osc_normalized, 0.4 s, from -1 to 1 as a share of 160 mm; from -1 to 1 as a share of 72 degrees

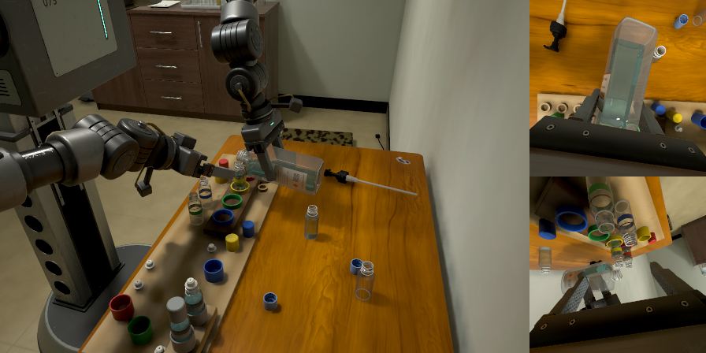R 448 -67 140, 33 75 -57, -91 41 0, 110. L 579 1 113, 31 -3 -95, -10 -99 0, 59. Base. Camera 794 -728 590, -26 79 -55, 95 31 -2

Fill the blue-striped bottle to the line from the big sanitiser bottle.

[0.000, 0.000, 0.000, 0.000, 0.000, 0.000, -1.00, 0.000, 0.000, 0.000, 0.000, 0.000, 0.000, 0.04, 0.000, 0.000, 0.000]
